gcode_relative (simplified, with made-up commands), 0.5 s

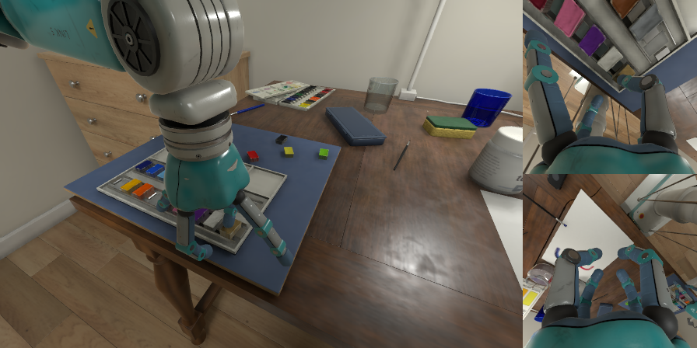R 336 -271 209, 0 1 -100, 0 100 1, 34, tips 0 -24 123, 24 0 123, 0 24 123, -24 0 123. L 286 178 39, 0 -1 -100, 100 4 0, 33, tips 0 23 123, 91 0 113, 0 -24 123, -91 0 113. Base. Head 29 37. Camera 153 42 267, 70 39 -60, 48 -87 0

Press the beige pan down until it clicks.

T2 G91 G1 X-0.8 Y0.0 Z-16.5 A0.0 B0.0 C0.0 S35.1
T2 M100 (thumb) 0.0 2.6 1.0
T2 M100 (index) 1.0 0.0 -0.8
T2 M100 (ring) -1.8 0.0 -1.6
